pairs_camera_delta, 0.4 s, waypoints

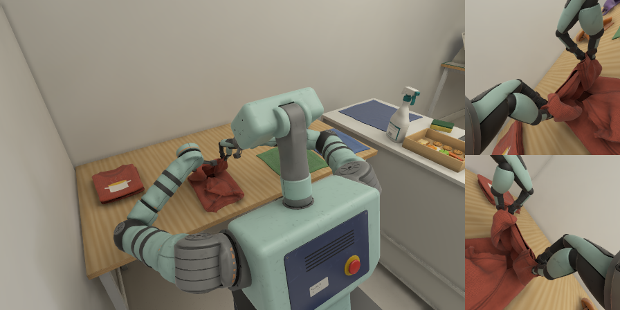R -36 10 1116, -17 71 68, -74 -55 39, 0, tips 13 30 105, 18 42 106, 4 42 107. L -151 48 1066, -2 66 76, 24 74 -63, 0, tips 13 -32 104, 18 -42 106, 3 -39 104. Base. Camera 1523, -4 -84 -55

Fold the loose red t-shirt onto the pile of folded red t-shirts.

R: position x=-1 y=+0 z=+4 rotation rx=-0.2 ry=+0.0 rz=+0.0 thumb thumb_x=+5 thumb_y=+37 thumb_z=-20 index index_x=-3 index_y=-23 index_z=-14 middle middle_x=+1 middle_y=-15 middle_z=-9 | L: position x=-1 y=+0 z=+4 rotation rx=-0.2 ry=+0.0 rz=+0.0 thumb thumb_x=+5 thumb_y=-33 thumb_z=-19 index index_x=-3 index_y=+24 index_z=-13 middle middle_x=+1 middle_y=+10 middle_z=-6 | base forward=-27 left=+1 turn_left=+0.0
